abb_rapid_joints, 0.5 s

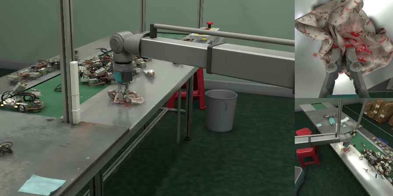R joints 65 230 230 0 -90 25, 440 -853 763, 0 0 -100, -100 0 0, 4. Torso joints 458. Camera 979 442 1217, -42 -86 -31, -90 44 1
MoveAbsJ [65.4,229.8,229.8,0.1,-90.3,24.6], vmax, fine, tool0;
g_MoveTo 3.9;
Set_torso [457.8];

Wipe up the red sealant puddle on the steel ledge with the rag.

MoveAbsJ [66.5,220.5,220.5,0.0,-90.2,23.5], vmax, fine, tool0;
g_MoveTo 5.5;
